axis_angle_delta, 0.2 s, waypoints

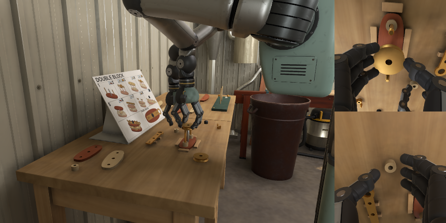R 518 -87 46, -4 -1 -100, -97 -25 4, 32, tips 0 -25 145, 23 24 147, 0 24 147, -23 24 147. L 408 16 86, -3 -1 -100, 97 24 -3, 45, tips 0 30 145, 23 -25 146, 0 -33 147, -23 -25 146. Base. Camera -8 820 361, 52 -82 -24, -85 -53 0

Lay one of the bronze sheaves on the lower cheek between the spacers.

right position: 0.0 0.0 0.0; gripper: 3.2; thumb: 0.0 0.1 0.0; index: 0.0 -0.1 0.0; middle: 0.0 -0.1 0.0; ring: 0.0 -0.1 0.0
left position: 0.0 0.0 -1.7; gripper: 3.0; thumb: 0.0 -1.2 -0.3; index: 0.0 0.3 -0.1; middle: 0.0 1.4 -0.2; ring: 0.0 0.3 -0.1
base: 0.0 0.0 0.0
